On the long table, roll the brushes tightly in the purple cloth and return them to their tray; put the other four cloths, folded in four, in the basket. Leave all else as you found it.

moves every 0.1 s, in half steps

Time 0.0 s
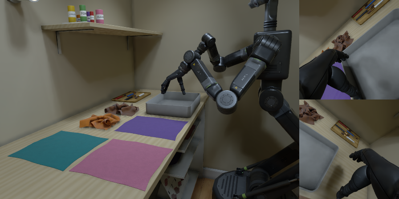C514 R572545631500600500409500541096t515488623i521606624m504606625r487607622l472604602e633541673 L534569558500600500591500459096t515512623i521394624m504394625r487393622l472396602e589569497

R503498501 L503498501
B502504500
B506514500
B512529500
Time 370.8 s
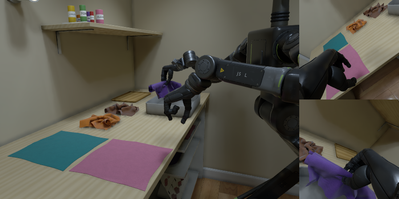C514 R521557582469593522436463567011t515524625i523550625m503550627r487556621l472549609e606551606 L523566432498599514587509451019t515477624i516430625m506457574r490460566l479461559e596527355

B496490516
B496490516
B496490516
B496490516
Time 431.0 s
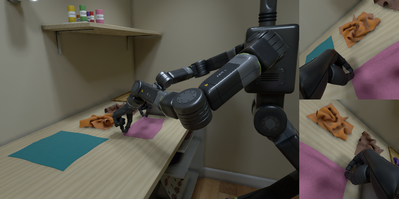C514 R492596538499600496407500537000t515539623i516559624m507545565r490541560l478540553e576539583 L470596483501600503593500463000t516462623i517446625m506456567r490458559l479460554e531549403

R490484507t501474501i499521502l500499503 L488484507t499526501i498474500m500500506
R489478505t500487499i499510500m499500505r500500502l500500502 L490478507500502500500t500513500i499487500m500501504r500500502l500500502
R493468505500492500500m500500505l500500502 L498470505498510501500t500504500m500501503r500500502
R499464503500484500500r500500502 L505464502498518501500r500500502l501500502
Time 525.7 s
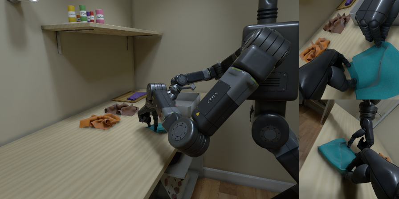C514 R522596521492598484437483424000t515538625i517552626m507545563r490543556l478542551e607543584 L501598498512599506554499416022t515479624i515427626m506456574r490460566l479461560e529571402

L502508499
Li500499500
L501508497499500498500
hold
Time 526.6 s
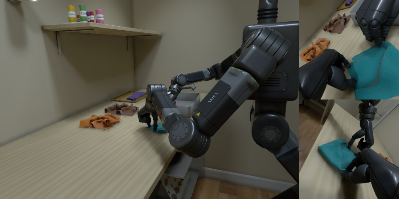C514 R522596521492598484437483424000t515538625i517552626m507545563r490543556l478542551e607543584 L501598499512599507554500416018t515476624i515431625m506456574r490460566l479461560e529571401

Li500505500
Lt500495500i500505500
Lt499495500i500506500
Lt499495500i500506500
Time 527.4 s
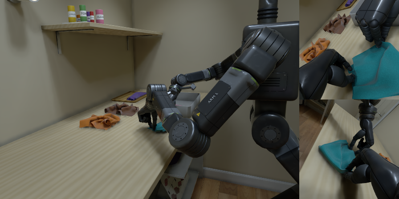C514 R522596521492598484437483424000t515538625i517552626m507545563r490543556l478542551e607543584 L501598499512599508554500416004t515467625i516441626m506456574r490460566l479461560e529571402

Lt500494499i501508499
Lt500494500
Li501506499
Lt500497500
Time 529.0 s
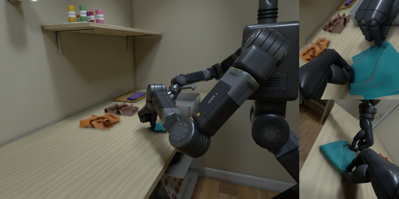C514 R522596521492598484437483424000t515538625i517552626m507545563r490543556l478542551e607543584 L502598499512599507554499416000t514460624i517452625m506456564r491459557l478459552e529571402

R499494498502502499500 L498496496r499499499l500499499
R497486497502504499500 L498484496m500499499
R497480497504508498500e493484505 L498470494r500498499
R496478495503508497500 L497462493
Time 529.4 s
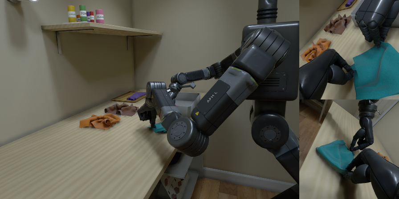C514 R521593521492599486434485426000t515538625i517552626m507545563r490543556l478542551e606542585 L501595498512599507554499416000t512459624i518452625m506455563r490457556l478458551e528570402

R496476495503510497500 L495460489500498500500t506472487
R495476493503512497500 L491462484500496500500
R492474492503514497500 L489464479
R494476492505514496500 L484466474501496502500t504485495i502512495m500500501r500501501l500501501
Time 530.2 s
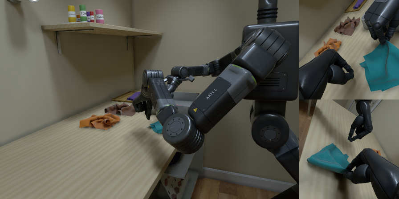C514 R519585519495600492422491438000t515538625i517552626m507545563r490543556l478542551e603539585 L496582490511599508558500419000t514461625i518451625m506455562r490457556l478458551e524566397

L495486489i500498500m500501507r500502505l501502505
R499494498500502500500 Lt501496499i500499500m500501508r500502507l501502506
L501498497
R502498499
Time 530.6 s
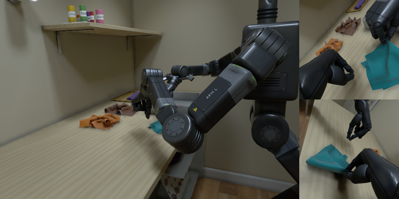C514 R518584519495600492421491439000t515538625i517552626m507545563r490543556l478542551e602538585 L495581489511599508558500419000t514462625i518451625m506456571r490459563l479460557e524565396

Lm500500501r500500501l500500501
Lm500500501r500500501
hold
R503500497 Lm500500501
hold
Li500498500
hold
hold
Lt501496498l501500501
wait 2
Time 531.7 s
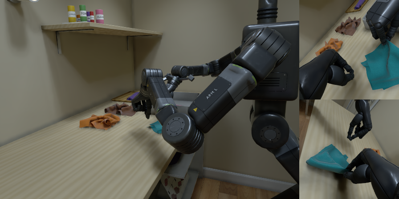C514 R519584519495600492421491439000t515538625i517552626m507545563r490543556l478542551e602539585 L496581489511599508558500419000t514462624i518452625m506456572r490459564l479461558e524565396

Lt501495499i500500499m500500499l500500499
Li501500500m500500498r500500498l500500498
L503502503t501498499i500496501m500500499r500500499l500500499
L508506508500502500500t501508500i499482503m500500501r500500501l500500501
L512512512500504500500t500517500i498477503m500500503
L513514516498504501500t500518500i497476501m500500503r500500502l500500502
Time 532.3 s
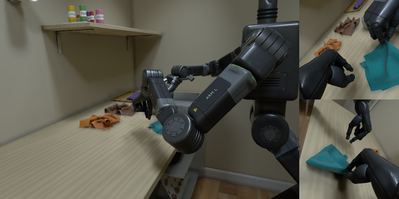C514 R519584519495600492421491439000t515538625i517552626m507545563r490543556l478542551e602539585 L497583491512599508557500418006t514469624i518440628m506456572r490459564l479461558e524566397

L516518517498504501500t500511500i497482499r500500502
L516518517500506500500m500500501
L516520517i500499498
L513522516500504500500t501500500
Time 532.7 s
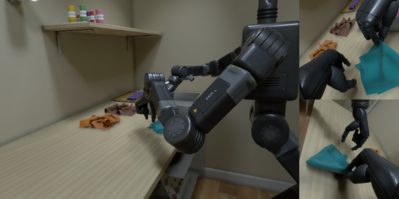C514 R519584519495600492421491439000t515538625i517552626m507545563r490543556l478542551e602539585 L499587495512599507554499416025t514480624i515424626m506456574r490459566l479461559e525567400

L513524514i500503499
L512522512t501499500
L508520509t500499500
L508520508t500499500i500501500
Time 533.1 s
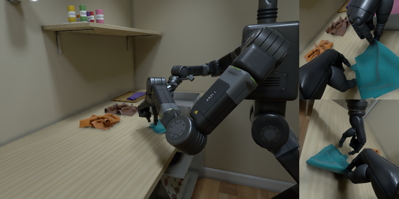C514 R519584519495600492421491439000t515538625i517552626m507545563r490543556l478542551e602539585 L502592498512599507554499416023t515480624i515427625m506456574r490459566l479461559e527569402

L506520504t500499500
L504520500
L501520497
L499518498
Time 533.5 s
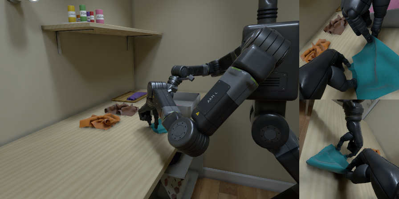C514 R519584519495600492421491439000t515538625i517552626m507545563r490543556l478542551e602539585 L502596499512599507554499416022t515479624i515427625m506456574r490459566l479461559e529571402

L499514498
L502512499
L502508499
hold
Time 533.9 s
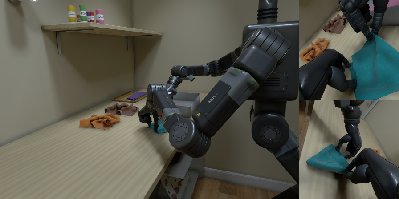C514 R519584519495600492421491439000t515538625i517552626m507545563r490543556l478542551e602539585 L502598499511599507554500416022t515479624i515428625m506456574r490459566l479461559e529571401

hold
R500486500499504498500
R501472502498510496500
R502462504498512496500 Li499499500
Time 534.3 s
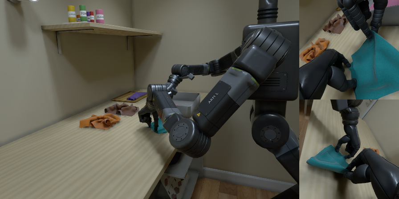C514 R519583519495600491420491441000t515538625i517552626m507545563r490543556l478542551e602538585 L502598499511599507554500416022t515479624i515428625m506456574r490459566l479461559e529571402

R502460504498514496500
R503456507498516496500 Lt500499500
R504454509498520494500
R505454511498520494500
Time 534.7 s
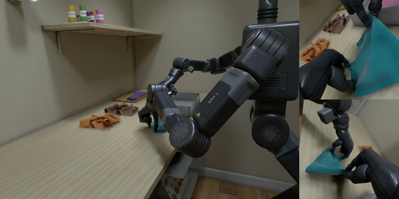C514 R520573521497599490413493451000t515538625i517552626m507545563r490543556l478542551e602535586 L502598499512599507554500416022t514479624i515428625m506456574r490459566l479461559e529571402

R505458511498520496500 Lt501499501
R506464513497518497500
R505470511497516497500
R502480506499510498500 Lt501499500
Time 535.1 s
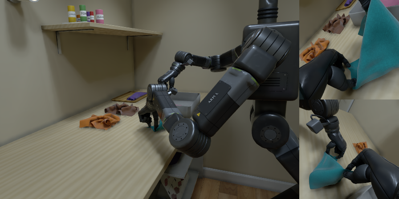C514 R521567523498599489408494462000t515538625i517552626m507545563r490543556l478542551e604532588 L502598499512599507554500416022t515479625i515428625m506456574r490459566l479461559e529571402

hold
hold
R499500498499500498500 Li500499501
hold
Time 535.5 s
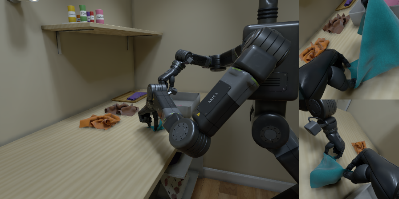C514 R521565523499599489407495465000t515538625i517552626m507545563r490543556l478542551e603532588 L502598499512599507554499416022t515479625i515428625m506456574r490459566l479461559e529571402

hold
Li500499500
Lt500494500i500507500
hold
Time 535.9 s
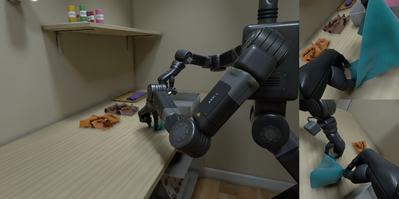C514 R521565523499599488407495465000t515538625i517552626m507545563r490543556l478542551e603532588 L502598499511599507554500416019t515477625i515430626m506456574r490459566l479461559e529571402

Lt500494500
Lt500494499i501508499
Lt500494500i501508500
hold
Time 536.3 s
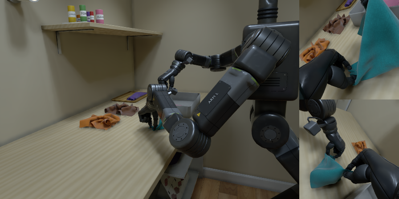C514 R521565523499599488407495465000t515538625i517552626m507545563r490543556l478542551e603532588 L502598499511599507554500416008t516470625i516438626m506456574r490459566l479461559e529571402

Lt499496500i500506500
Lt500495500i501508500
Lt500494499i501508499
Lt500494499i502509498
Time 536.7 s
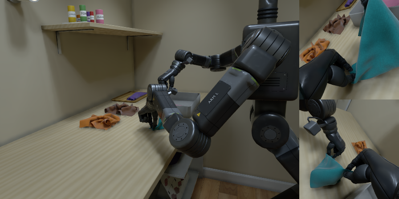C514 R521565524499599488407495465000t515538625i517552626m507545563r490543556l478542551e603532588 L502598499511599508554500416000t515466625i516445626m506456574r490459566l479461559e529571402

Lt500494499i501507498
Li501506498
Lt501485495i502516494m500500498r500500498l500500499
Lt503475489i505526487m500500497r500500497l501500497
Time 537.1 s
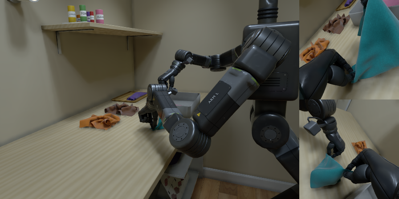C514 R521565523499599488407495465000t515538625i517552626m507545563r490543556l478542551e603532588 L502598499512599507554500416000t516464624i517449625m506456573r490459565l478461559e529571402

Lt503472487i506528485m500500497
Li506528485m500500497r500500497l501499497
Lm500500497r500500497
Lm500500497l500500498
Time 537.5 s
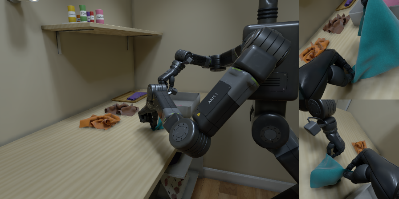C514 R521565523499599488407495465000t515538625i517552626m507545563r490543556l478542551e603532588 L502598499512599507554500416000t516464624i517449625m506456569r490459561l479460555e529571402

Lm500500497r500500497l500500498
Lm500500497l500500498
Lm500500497r499499497l500499498
L500504496m500500497l500499498
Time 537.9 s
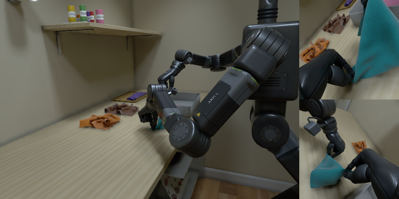C514 R521565523499599488407495465000t515538625i517552626m507545563r490543556l478542551e603532588 L502598499512599507554500416000t516464624i517449625m506456566r490459558l479460553e529571402

R500494500500504500500 L500492496
R500490500501506502500 L499480494m500499498r500499499l500499499
R499486498501506502500 L498464494
R501484497500508500500 L497458493r500499499
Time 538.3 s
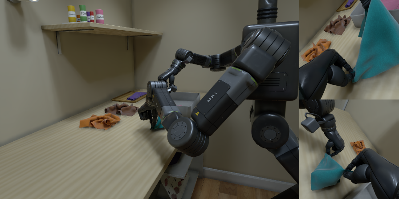C514 R520564524498599489405494468000t515538625i517552626m507545563r490543556l478542551e603531588 L502594498512599507554499416000t516463624i517449625m506455563r490458557l478458551e528570402

R501484497500510500500 L493452490500498500500r500499499
R499484498500510500500 L490450487500496500500
R499484498500510500500 L488450481500494500500
R500482500500512500500 L484452479500492500500
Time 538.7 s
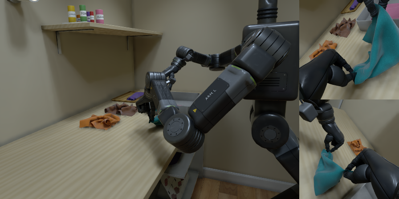C514 R520561524497599488403495475000t515538625i517552626m507545563r490543556l478542551e602531588 L499584495511599507556499417000t516463624i517449625m506455563r490457556l478458551e525567401

R500482500500512500500e494488502 L483454477500490500500
R499484498500510500500 L483454477502488499500
R499486498500510500500 L484458479502490499500
R499488498500510500500 L487462480500492500500
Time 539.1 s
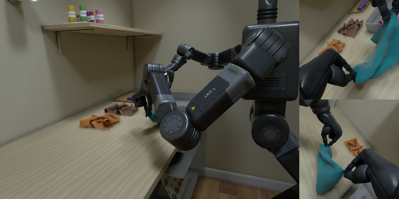C514 R520558524497599488402495483000t515538625i517552626m507545563r490543556l478542551e601529588 L496576491511599509562500422000t516463624i517449625m506455563r490457556l478458551e522565400

R500488500502508499500 L488466483500492500500
R500490500500506500500 L489470485500492500500
R501492497500504500500 L493480490
hold
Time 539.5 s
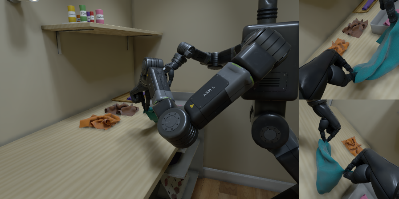C514 R520557524496599489401495487000t515538625i517552626m507545563r490543556l478542551e600528588 L494571489511599509566500424000t516463624i517449625m506455563r490457556l478458551e520562399

hold
R502498499
hold
hold
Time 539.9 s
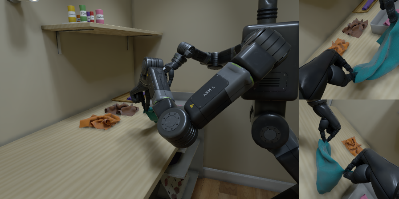C514 R520557524496599489401495487000t515538625i517552626m507545563r490543556l478542551e600528588 L494571489511599509565500424000t516463624i517449625m506455563r490457556l478458551e520562399

hold
hold
hold
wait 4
R499488487501504502500 L497486488501492502500
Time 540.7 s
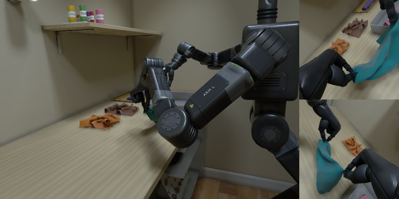C514 R520557524496599489401495487000t515538625i517552626m507545563r490543556l478542551e600528588 L494571489511599509565500424000t516463624i517449625m506455563r490457556l478458551e520562400

R499480477501508506500 L492472477502484504500
R498472470501512506500 L489462470504480505500
R498472470501512506500 L486460469504478505500
R498470466501512506500 L486458469504478505500
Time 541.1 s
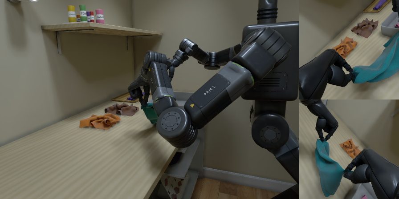C514 R519552519491599490401490495000t515538625i517552626m507545563r490543556l478542551e595528586 L491564483506599513576504435000t515463624i517449625m506455563r490457556l478458551e520561397

R498470466500514509500 L486454467502476506500
R499468463500516509500 L486452463502474506500
R498466460500516509500 L485450461502472506500
R498464455502516510500 L484448457505470507500
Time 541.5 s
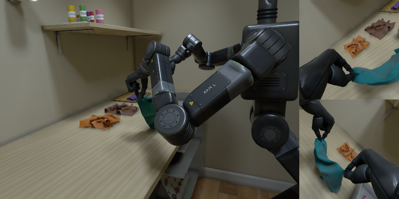C514 R518545511484598490401484506000t515538625i517552626m507545563r490543556l478542551e586528582 L487554476500599516586508450000t515463624i517449625m506455563r490457556l478458551e518558396

R500466454502516510500 L483446455503468507500
R503468451502518510500 L482448453503468507500t503472488
R505470450502518510500 L484448453502468510500
R505470452502516510500e435478452 L486452452503470512500e485470480
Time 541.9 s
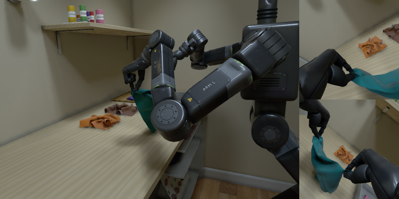C514 R517539502476597494404477517000t515538625i517552626m507545563r490543556l478542551e572526574 L483544467490598517595515471000t515463624i517449625m506455563r490457556l478458551e515555394

R505472452502516510500e442462456 L486454454502470510500e479456468
R506474454502516510500e444450457 L487458455502472510500i506529485e479448461
R506476458502514510500e450444456 L489460459502474510500e480450465
R506478463501514508500e458444457 L490464463502476510500e484454468
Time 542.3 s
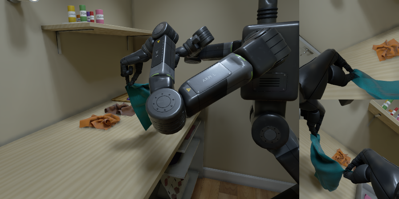C514 R518534493469595499408470527000t515538625i517552626m507545563r490543556l478542551e561517565 L480536458480597516597522490000t514463624i517449625m506455563r490457556l478458551e512545387

R505478465501512506500e462442458 L491466465500476509500e485452471
R505480467501512506500e466442458 L492468466501478506500t504471487e488454472
R505482472502510506500e474448461 L494470470501482506500e491458475
R505488482502506504500e484466474 L497480482500488504500e495474485
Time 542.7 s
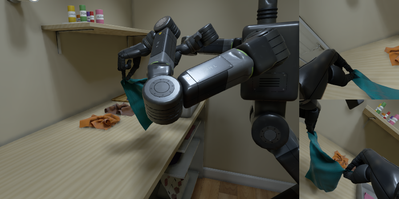C514 R518531486465594502412466534000t515538625i517552626m507545563r490543556l478542551e554505556 L477530451473595513596527504000t514463624i517449625m506455563r490457556l478458551e509536382

R504494494
L503498503500500500500
hold
hold
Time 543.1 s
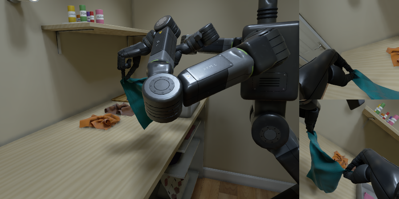C514 R518530486465594502412466534000t515538625i517552626m507545563r490543556l478542551e554504555 L477530451473595513596527505000t514463624i517449625m506455563r490457556l478458551e509535381

hold
hold
L503496503
R503496503
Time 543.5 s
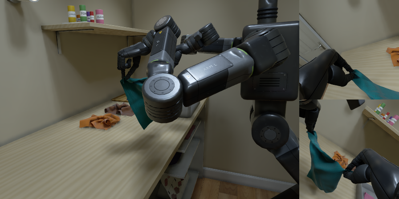C514 R518530486465594502412466534000t515538625i517552626m507545563r490543556l478542551e554504555 L477530451473595513596527505000t514463624i517449625m506455563r490457556l478458551e509535381

hold
hold
hold
hold
